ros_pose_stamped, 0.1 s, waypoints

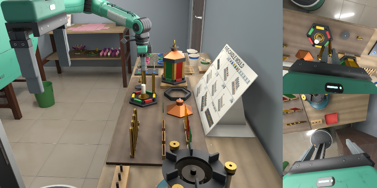R 404 -296 434, 0 0 -100, 0 -100 0, 110. L 512 433 169, 1 -1 -100, 0 100 -1, 13. Base. Camera 594 -659 575, -8 89 -45, 100 7 -3
right_pose: {position: {x: 0.4039, y: -0.2956, z: 0.4336}, orientation: {x: 1.000, y: 0.000, z: -0.001, w: 0.000}}
right_gripper: {position: 0.1100}
left_pose: {position: {x: 0.5124, y: 0.4331, z: 0.1687}, orientation: {x: 0.001, y: 1.000, z: -0.004, w: 0.007}}
left_gripper: {position: 0.0126}
base: {forward: 0.0000, left: 0.0000, turn_left: 0.000}

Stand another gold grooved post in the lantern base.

right_pose: {position: {x: 0.4041, y: -0.2969, z: 0.4331}, orientation: {x: 1.000, y: 0.000, z: 0.000, w: 0.000}}
left_pose: {position: {x: 0.5124, y: 0.4331, z: 0.1547}, orientation: {x: 0.003, y: 1.000, z: -0.002, w: 0.008}}
left_gripper: {position: 0.0000}
base: {forward: -0.0001, left: -0.0003, turn_left: 0.000}
